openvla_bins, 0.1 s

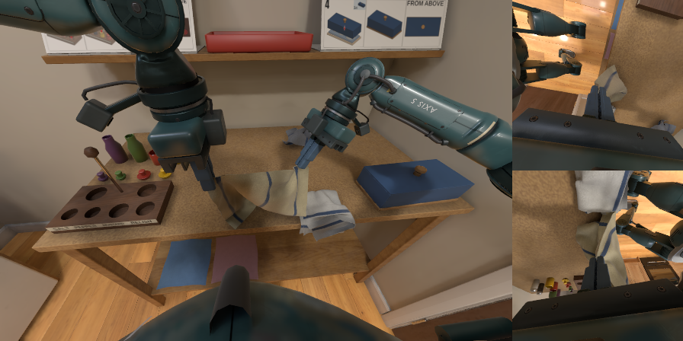R 116 -20 430, -45 77 46, 35 62 -70, 2. L -79 18 284, 7 74 67, -8 -67 74, 2. Base. Head -6 41. Camera 477, 0 -75 -66

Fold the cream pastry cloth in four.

128 129 126 128 126 126 0 133 129 123 129 130 133 0 128 128 128 128 128
